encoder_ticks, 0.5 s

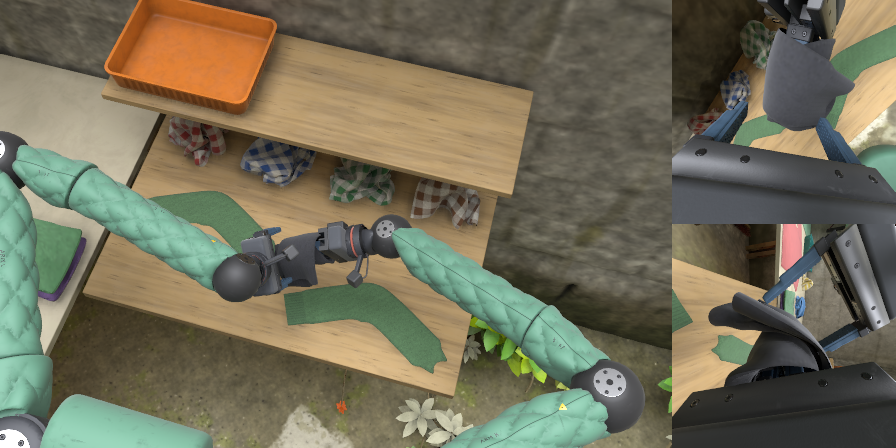R joints 102 53 -112 118 163 -40 173, 628 -50 251, -24 90 -37, -27 30 91, 5. L joints 99 32 -95 136 54 -86 40, 606 -24 259, 63 -14 -76, -73 -43 -53, 96. Torso joints 647. Base. Camera -19 -317 1705, 45 12 -89, 28 -96 1
3208,2649,777,3389,3903,1592,4018,5,3175,2415,966,3598,2663,1067,2503,96,647,0,0,2048

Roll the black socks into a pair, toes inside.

3208,2649,777,3390,3904,1592,4019,0,3172,2414,963,3593,2658,1071,2499,96,647,0,0,2048
